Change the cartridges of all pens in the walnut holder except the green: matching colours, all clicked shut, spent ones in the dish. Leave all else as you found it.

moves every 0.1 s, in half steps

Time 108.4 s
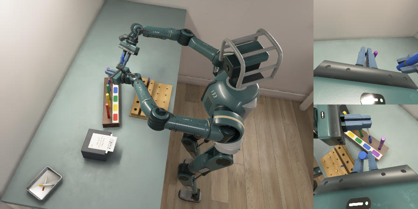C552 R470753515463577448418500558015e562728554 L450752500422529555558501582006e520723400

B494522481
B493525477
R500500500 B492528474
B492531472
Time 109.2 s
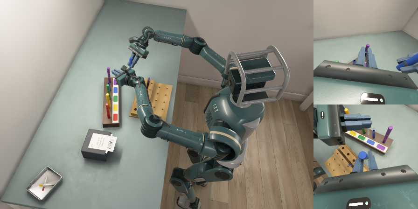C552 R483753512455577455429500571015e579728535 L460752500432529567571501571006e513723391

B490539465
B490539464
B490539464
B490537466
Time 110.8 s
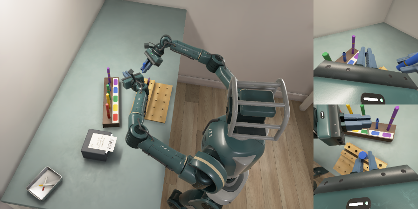C552 R501754504445577468450500587015e601728499 L476753498452529583587501550006e497723378

hold
hold
L491490486502496498500
L482478471504492494500
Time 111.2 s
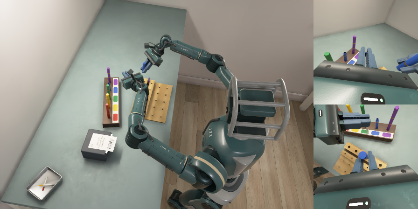C552 R501754504445577468450500586015e600728499 L475751496451529582586500552006e497723378

L467466446505484490500
L456466426507478486500
L445476413509472483500
L443490407511470481500
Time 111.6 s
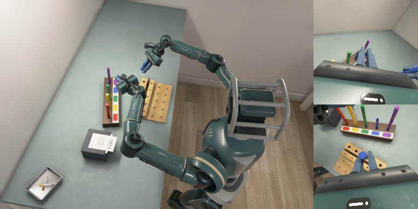C552 R501753504445577468450500586015e600728499 L465745480440530574575487565006e493720366

L443498405511470481500
L441500403511470481500
L441502405511470483500
L443504405509470481500e493500438
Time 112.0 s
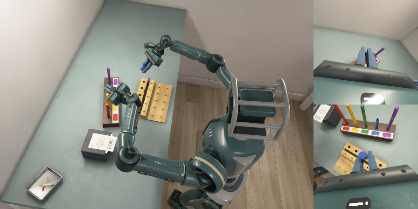C552 R501753504445577468450500586015e600728499 L452745460430533563557473578006e489722352

L443502405509470481500e497494436
L443500403511470481500
L443502403511470481500
L443504405509470481500
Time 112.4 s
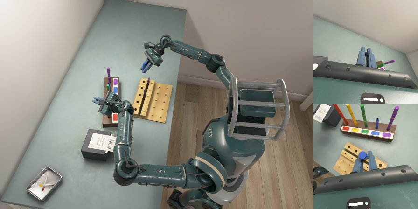C552 R500753504445577468450500586015e600728499 L440746440422539549534460585006e488722339

L445502405509470483500
L445502405511470483500
L445502403511470481500
L443502403511470481500e510498453
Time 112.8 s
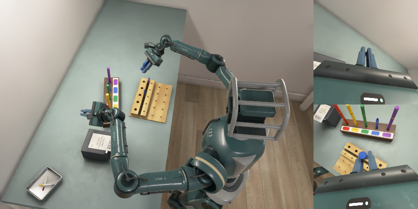C552 R500753504445577468450500586015e600728499 L428746419419547535509450586006e489724328

L445502403509470481500
L447506405509470481500
L447516405509470481500
L447532407511472483500
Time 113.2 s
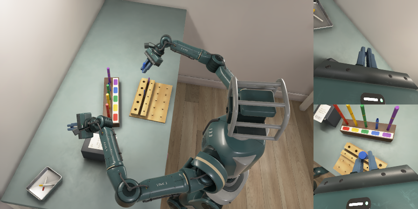C552 R501753504445577468450500586015e601728499 L416749399420556521483445582006e491724320

L451546410509472483500
L453556414509474483500
L454562418509474485500
L456564420509474485500e503512488
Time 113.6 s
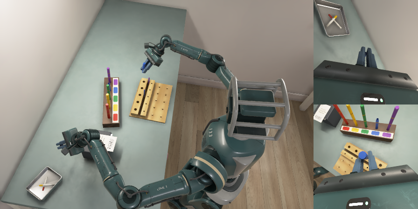C552 R501753504445577468450500586015e601728499 L406761381424564510462442572006e492729315

L456564420507474486500
L456562420507476486500
L458566420509476485500
L458564420509476485500
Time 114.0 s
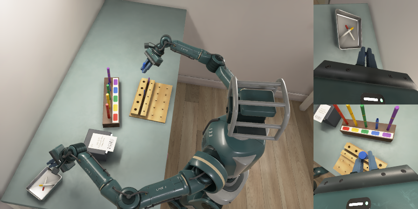C552 R500754504445577468450500586015e601728499 L397775364430572501443444560006e492732314

L458564420509476483500
L458564424509476485500
L464564432507478488500
L471562445505482490500
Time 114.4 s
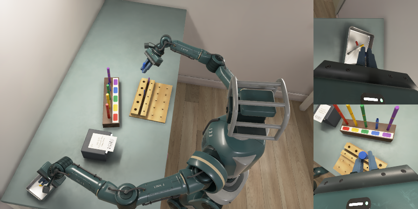C552 R500753504445577468450500586015e601728499 L388788349439579495428447546006e490737319

L482548467502490494500
L493532486500496498500
hold
L500502500
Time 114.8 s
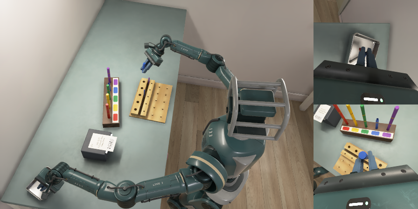C552 R501753504445577468450500586015e601728499 L386794346440580493426448543006e489740323

L500500500
hold
R502500502 L500500500500500500520
R509500514500502500500
R518500529500506500500
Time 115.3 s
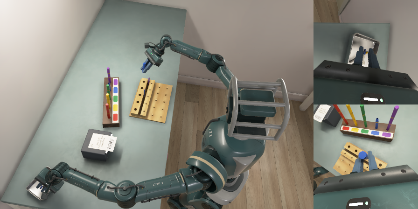C552 R501753505445577468450500587015e601728500 L386794346440580493426448543021e489740323

R533500554500512500500
R546500574500516500500 L500496502
R548500576500516500500 L502478506
R539500562500514500500 L507458514498504502500
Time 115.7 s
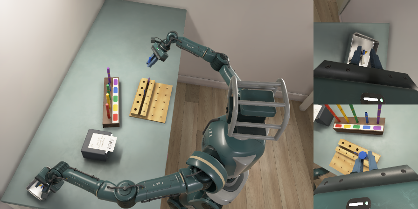C552 R510753518442577474459500591015e609728503 L387792347440580493426448543026e489739323

R524500539500510500500e516500507 L518436531496508504500e505464478
R511500517e506500504 L529422549494512504500
R502500506 L535416564492516506500
L536418570492518506500
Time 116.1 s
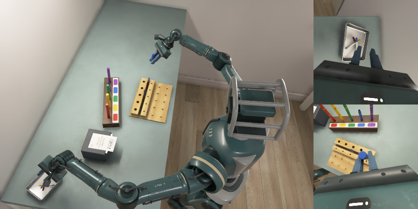C552 R513753523441577477463500593015e611728504 L392776356437577495432447551026e491731318

L538424574490518507500
L538426576490518507500
L542432580490518509500
L545442586490520509500
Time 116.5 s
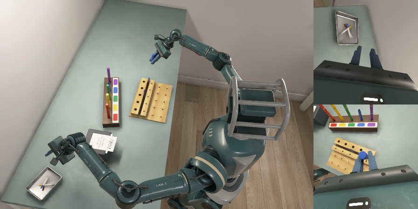C552 R513754523441577477463500593015e611728504 L401761372432573499443448563026e491726319

L549462592490522509500
L551482595489524511500
L553494599489524511500
L553498601488524509500
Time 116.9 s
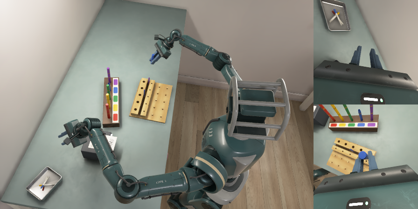C552 R513754523441577477463500593015e611728504 L412755392427568505458450576026e490724324

L553500599488524509500e494490540
L553500599489524511500e494488546
L553498599489526511500e495488552
L553498599489526511500e495490558
